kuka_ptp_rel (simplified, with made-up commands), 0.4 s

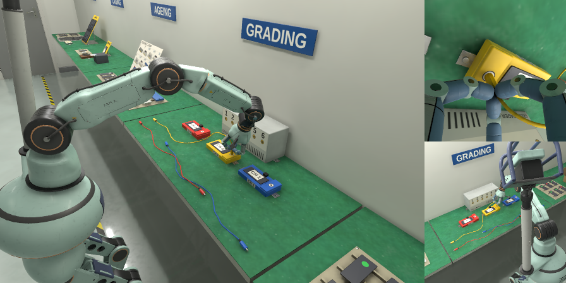R joints 15 55 58 28 69 -120, 610 -68 58, -1 42 -91, -4 91 42, 4, tips 0 -11 130, 10 3 132, -9 3 132. Torso joints 256. Base. Camera -28 -858 686, 48 72 -50, 84 -55 2

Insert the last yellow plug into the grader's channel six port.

PTP_REL {A1 0.06, A2 -0.04, A3 0.04, A4 -0.01, A5 0.03, A6 -0.05}
GRIP(32.8)
SET_thumb({thumb_x 0.0, thumb_y -4.5, thumb_z 0.4})
SET_index({index_x 7.4, index_y 5.2, index_z 1.5})
SET_middle({middle_x -7.7, middle_y 4.9, middle_z 1.4})
